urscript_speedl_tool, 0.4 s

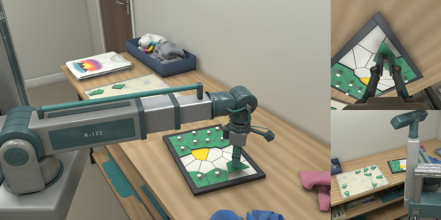R 210 681 829, 0 100 1, -31 1 -95, 12. Base. Camera 743, -2 50 87, 100 3 0

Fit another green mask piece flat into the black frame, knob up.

speedl(in_tool([0.004, 0.004, 0.003, 0.00, 0.00, 0.00]), a=5)
rq_move(255)
set_base([0.000, 0.000, 0.000])
